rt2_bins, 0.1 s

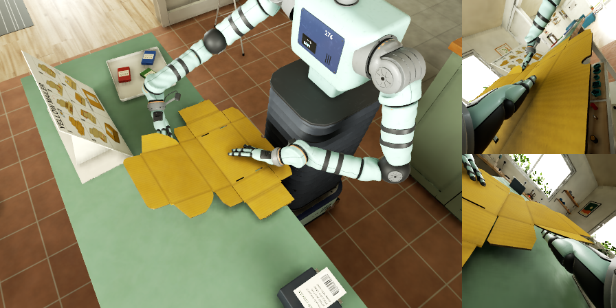R 585 -177 816, 6 28 -96, 47 84 28, 25, tips 46 87 64, 22 121 81, 4 129 85. L 355 58 779, 24 -29 -93, -70 61 -37, 29, tips 47 -87 63, 22 -123 78, 4 -134 79. Base. Camera 746 567 1775, -29 -48 -83, -85 52 -1

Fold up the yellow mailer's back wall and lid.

0 124 130 138 132 139 132 177 128 128 128 128 128 128 128 128 128 128 128 128 128 128 128 212 128 128 128 128 128 128 128 128 128 128 128 128
